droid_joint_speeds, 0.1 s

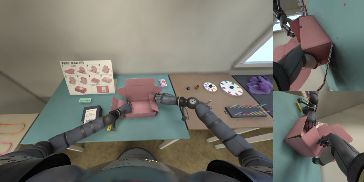R joints 11 45 -29 99 105 -42 -104, 496 -153 912, 54 37 -76, -8 92 39, 56, tips 15 11 124, 21 82 126, 4 82 125, -13 83 122, -28 84 109. L joints 13 38 -57 103 -17 -20 -15, 491 92 837, 85 7 -53, -9 100 0, 0, tips 15 -39 124, 23 -51 126, 4 -51 124, -12 -50 121, -27 -48 108. Torso joints 794. Base. Head 2 52. Camera 122 2 1499, 62 2 -79, 3 -100 0

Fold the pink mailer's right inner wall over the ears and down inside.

[0.07, -0.17, -0.26, 0.01, -0.41, 0.21, 0.22, 0.41, 0.000, 0.000, 0.000, 0.000, 0.000, 0.000, 0.000, 0.000, 0.000, 0.000, 0.000, 0.000, 0.000, 0.000, 0.000, 0.00, 0.00, 0.00, 0.00, 0.00, 0.01, 0.00, 1.00, 0.000, 0.000, 0.000, 0.000, 0.000, 0.000, 0.000, 0.000, 0.000, 0.000, 0.000, 0.000, 0.000, 0.000, 0.000, 0.000, 0.000, 0.000, 0.00, 0.00, 0.00]
